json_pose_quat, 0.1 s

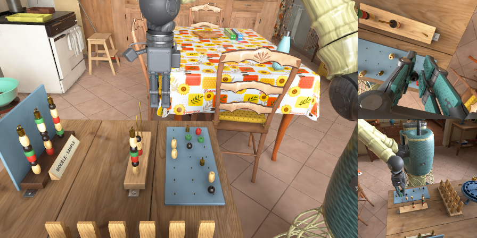R 603 -273 144, 0 -1 -100, -6 -100 1, 16. Camera 613 266 427, -10 -84 -54, -100 9 4
{"arm": {"position": [0.603, -0.273, 0.144], "rotation": [0.003, 0.999, -0.032, 0.002], "gripper": 0.016}}

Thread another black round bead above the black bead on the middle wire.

{"arm": {"position": [0.642, -0.241, 0.170], "rotation": [0.002, 0.999, -0.032, 0.003], "gripper": 0.011}}
